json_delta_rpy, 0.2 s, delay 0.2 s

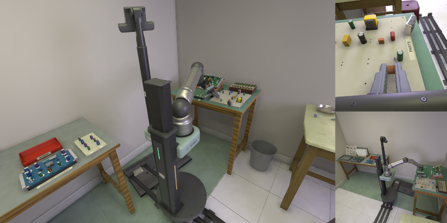R 651 36 32, 0 -85 -53, -100 1 -1, 13. Base. Camera -602 -510 607, 63 61 -47, 66 -75 -8

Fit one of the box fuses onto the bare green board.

{"arm": {"position": {"x": 3.4, "y": 52.5, "z": 2.2}, "rotation": {"roll": 12.9, "pitch": -0.1, "yaw": 0.0}, "grip": 0.00}}
